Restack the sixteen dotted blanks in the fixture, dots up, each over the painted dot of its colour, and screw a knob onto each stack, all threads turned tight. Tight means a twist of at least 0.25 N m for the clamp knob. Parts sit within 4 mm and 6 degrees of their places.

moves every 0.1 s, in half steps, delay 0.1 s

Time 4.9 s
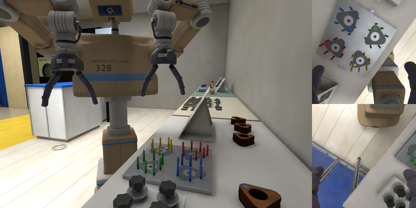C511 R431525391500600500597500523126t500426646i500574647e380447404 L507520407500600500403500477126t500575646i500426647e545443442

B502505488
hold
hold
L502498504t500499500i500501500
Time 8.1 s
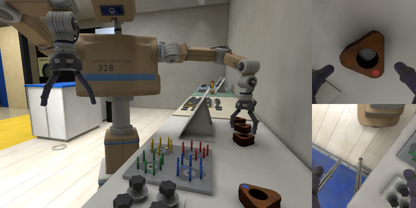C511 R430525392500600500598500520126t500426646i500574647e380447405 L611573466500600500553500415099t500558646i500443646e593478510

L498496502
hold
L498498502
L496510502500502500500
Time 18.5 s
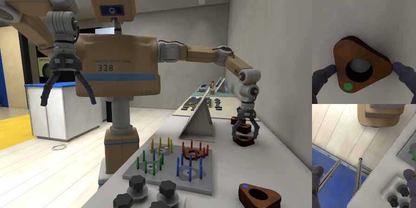C511 R430525392500600500598500520126t500426646i500574647e380447405 L614583465500600500599500510089t500553646i500448646e594479504

Lt500494501i500518500
Lt500485500i500528498
L496494498t500482500i500529498
L491478489t500479499i500531497
L480460473
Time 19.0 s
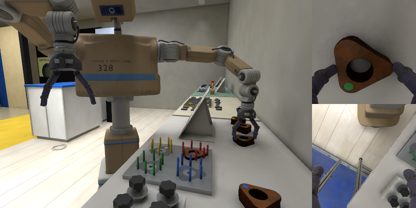C511 R430525392500600500598500520126t500426646i500574647e380447405 L614583465500600500599500510087t500554646i500451647e594479504

L458456445500498500500t500478499
L437460417t500479499
L422462400500496502500
L418464402500494502500
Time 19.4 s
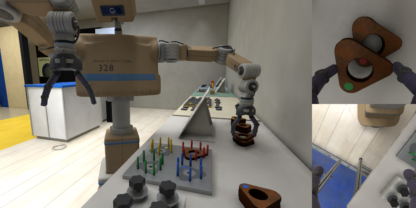C511 R430525392500600500598500520126t500426646i500574647e380447405 L605576451501600499599499511087t500554646i500450647e594477495

L412466405500494500500
L407468411500492500500e481486407
L399468416500488502500
L398470422500486502500
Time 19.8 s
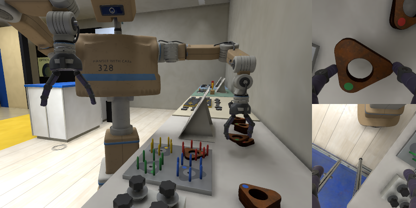C511 R431525392500600500598500520126t500426646i500574647e380447405 L586570431501600500598500517087t500553646i500450647e590475477

L390476426500484502500
L389484434500482500500
L383490441500480500500e443490410
L382494449498480500500e437488417
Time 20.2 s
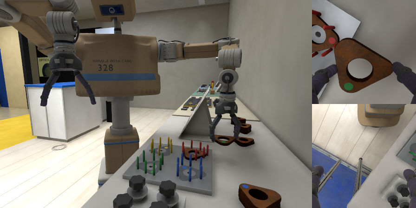C511 R430525392500600500598500520126t500426646i500574647e380447405 L563566416500600500596500529087t500553646i500450647e580474458

L380496455498478500500e434498421
Re504500500 L377500463498474502500e426502427
Re504500500 L373502470500472502500e418500430
L374500476500472502500e415504438
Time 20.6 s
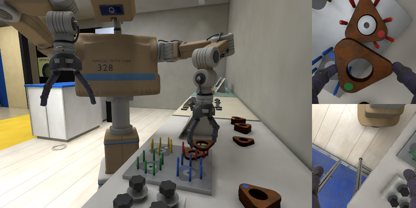C511 R430525392500600500598500520126t500426646i500574647e380447405 L538567407500600500589500546087t500553646i500450647e565474443

Re504500500 L372500484500470500500e411512445
L375504492498470500500e408504451
L383504495498472500500e409504459
L396502500498474502500e422508472
